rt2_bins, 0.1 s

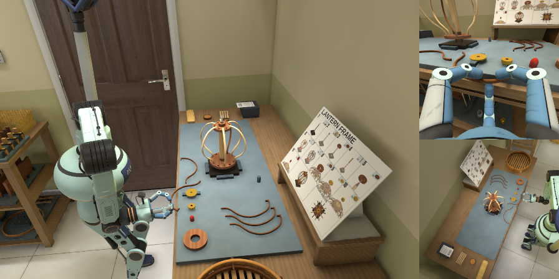R 308 -235 27, 97 26 0, 22 -83 -50, 25, tips 0 -21 133, 17 11 132, -18 10 132. Base. Camera 430 -1101 851, 5 85 -52, 100 -8 -5

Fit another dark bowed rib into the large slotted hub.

0 128 128 128 128 128 128 227 128 128 128 128 128 128 128 128 128 128 128 128
